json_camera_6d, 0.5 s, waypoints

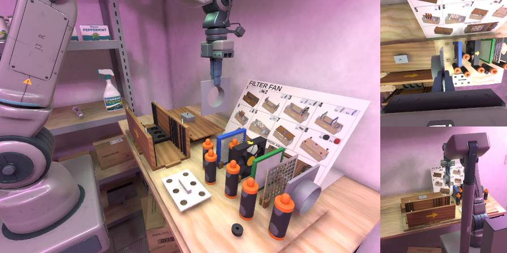R 86 -153 586, 4 91 42, 49 35 -80, 5. Base. Camera 416, -4 -90 -42
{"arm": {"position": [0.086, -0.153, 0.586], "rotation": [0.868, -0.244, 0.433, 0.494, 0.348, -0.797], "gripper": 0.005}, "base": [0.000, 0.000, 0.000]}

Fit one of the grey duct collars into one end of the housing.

{"arm": {"position": [-0.075, -0.200, 0.684], "rotation": [0.865, -0.294, 0.406, 0.493, 0.350, -0.796], "gripper": 0.000}, "base": [0.000, 0.000, 0.000]}
